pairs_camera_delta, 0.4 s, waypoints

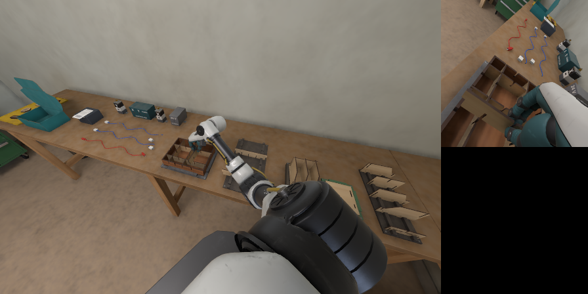R -129 16 805, -3 67 74, -94 -28 21, 0, tips 15 40 124, 23 54 125, 7 54 125, -10 43 56, -22 42 51. Base. Head -42 46. Camera 704, 0 -69 -73

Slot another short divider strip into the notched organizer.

position x=-3 y=+3 z=+7 rotation rx=+0.6 ry=-1.9 rz=-1.8 thumb thumb_x=+2 thumb_y=+15 thumb_z=-6 index index_x=-1 index_y=-7 index_z=-2 middle middle_x=-1 middle_y=-8 middle_z=-4 ring ring_x=+0 ring_y=-1 ring_z=+1 little little_x=+0 little_y=+0 little_z=+0 | base forward=+0 left=+0 turn_left=+0.0 | head pan=+0.1 tilt=+0.0
